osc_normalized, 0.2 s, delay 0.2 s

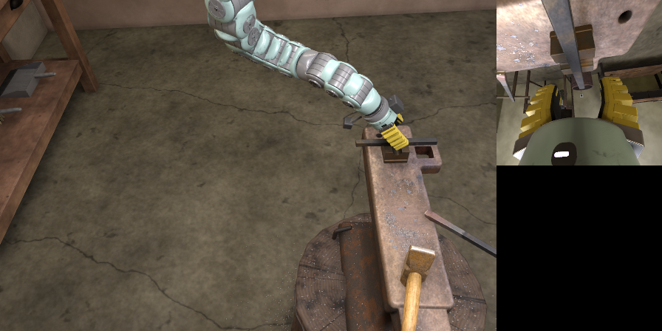R 445 345 893, 24 60 -76, -93 37 -1, 56. Camera 1101 -202 1735, -63 14 -76, 32 94 -9

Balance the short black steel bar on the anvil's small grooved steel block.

[-0.042, -0.099, 0.113, 0.027, -0.010, -0.005, -1.00]
